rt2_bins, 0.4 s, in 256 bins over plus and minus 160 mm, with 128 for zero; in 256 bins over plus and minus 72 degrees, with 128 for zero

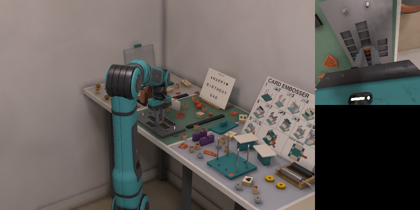R 508 153 831, 0 0 -100, -93 37 0, 19. Camera -1311 -1061 1904, 75 51 -41, 56 -83 0

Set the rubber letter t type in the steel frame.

0 128 128 128 128 128 128 176
